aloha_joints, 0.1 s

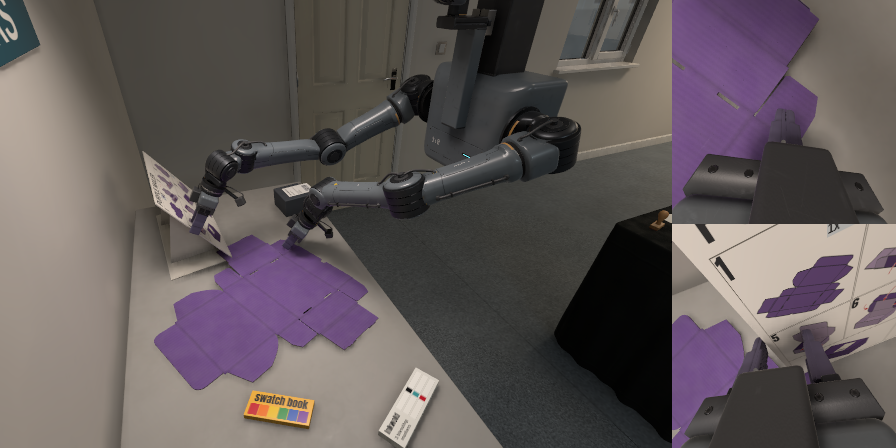R joints 59 9 -16 43 -28 -69 47, 798 -259 163, 48 -10 -87, -20 -98 0, 48. L joints 70 -15 -105 57 -39 -27 111, 526 -236 20, 43 -35 -83, -65 -76 -1, 0. Torso joints 409. Base. Camera 825 726 760, -38 -75 -55, -90 44 2
[1.219, -0.254, -1.834, 0.991, -0.688, -0.472, 1.934, 0.00, 1.030, 0.153, -0.285, 0.745, -0.492, -1.200, 0.812, 0.51, 0.409, 0.000, 0.000, 0.000]

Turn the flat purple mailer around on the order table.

[1.203, -0.257, -1.841, 0.984, -0.700, -0.460, 1.934, 0.05, 1.023, 0.155, -0.281, 0.749, -0.497, -1.191, 0.809, 0.51, 0.408, 0.000, 0.000, 0.000]
